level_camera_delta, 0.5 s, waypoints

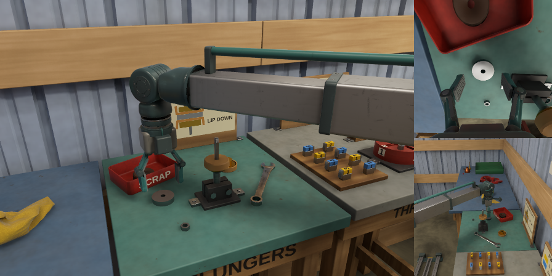R -111 361 621, 0 100 0, 90 0 43, 72. Camera 401, -1 38 92, 100 2 0

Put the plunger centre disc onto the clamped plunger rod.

R500535501500500500500
